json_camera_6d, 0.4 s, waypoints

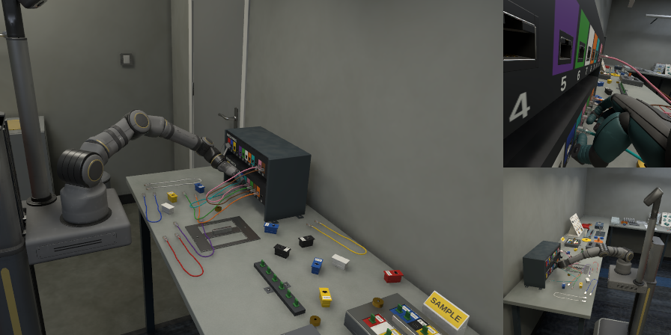R -32 63 1561, 59 71 38, 36 19 -91, 9, tips 14 24 91, 15 56 90, 5 37 61. Base. Camera 706, 5 -93 -36
{"arm": {"position": [-0.032, 0.063, 1.561], "rotation": [0.723, -0.676, 0.138, 0.356, 0.193, -0.914], "gripper": 0.009, "thumb": [0.014, 0.024, 0.091], "index": [0.015, 0.056, 0.090], "middle": [0.005, 0.037, 0.061]}, "base": [0.000, 0.000, 0.000]}

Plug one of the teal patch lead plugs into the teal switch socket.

{"arm": {"position": [-0.040, 0.050, 1.554], "rotation": [0.724, -0.675, 0.139, 0.357, 0.194, -0.914], "gripper": 0.012, "thumb": [0.014, 0.022, 0.091], "index": [0.013, 0.059, 0.093], "middle": [0.005, 0.037, 0.061]}, "base": [0.000, 0.000, 0.000]}
